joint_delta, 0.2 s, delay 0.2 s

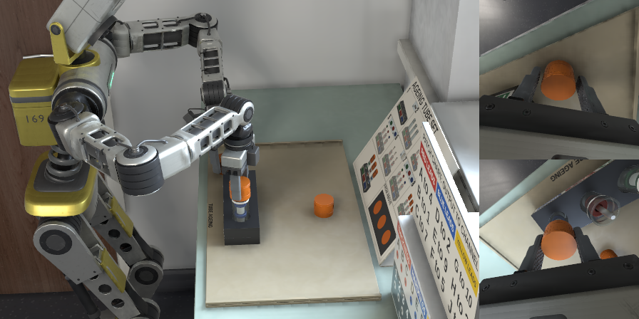R joints 102 58 -98 110 -83 90 -110, 415 -250 140, 0 0 -100, 31 95 0, 47. L joints 86 23 -100 110 78 -77 52, 377 25 31, 8 -6 -99, 59 81 0, 58. Torso joints 415. Base. Camera 409 -1763 1214, 0 84 -55, 100 -3 -3

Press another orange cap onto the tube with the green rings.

R486500491500490484498487 L501496502492504499495476 T499 B500500500
